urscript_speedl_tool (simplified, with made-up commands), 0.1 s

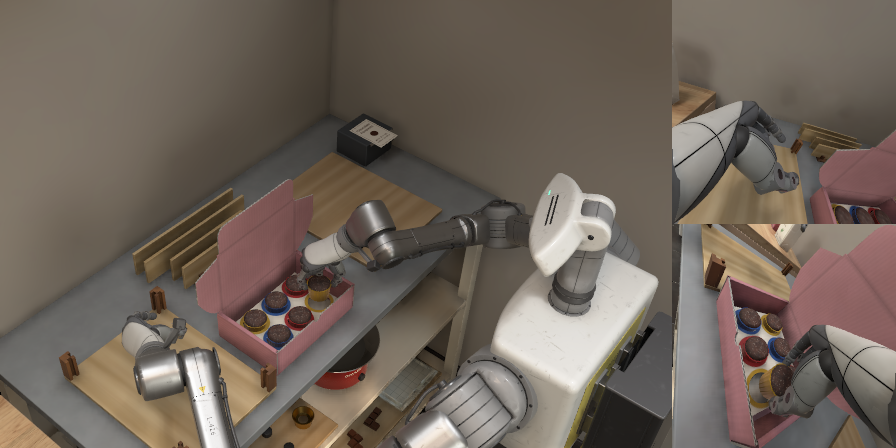R 11 1413 1356, -2 99 17, -99 0 -11, 32, tips 13 16 134, 16 82 136, 7 47 73, -11 44 65. L -290 1291 1124, 33 56 76, 91 1 -41, 34, tips 13 -16 134, 16 -85 136, 6 -47 80, -11 -44 72. Base. Camera 1501, 2 67 74, 100 -4 0

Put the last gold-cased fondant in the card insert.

right: speedl(in_tool([0.023, 0.000, 0.080, 0.00, 0.00, 0.00]), a=5)
right: rq_move(212)
right: set_thumb([0.000, 0.000, 0.000])
right: set_index([0.000, 0.000, 0.000])
right: set_middle([0.000, 0.000, 0.000])
right: set_ring([0.000, 0.000, 0.000])
left: speedl(in_tool([0.000, 0.000, 0.000, 0.00, 0.00, 0.00]), a=5)
left: rq_move(171)
left: set_thumb([0.000, 0.000, 0.000])
left: set_index([0.000, 0.000, 0.000])
left: set_middle([0.000, 0.000, 0.000])
left: set_ring([0.000, 0.000, 0.000])
set_base([0.000, 0.000, 0.00])
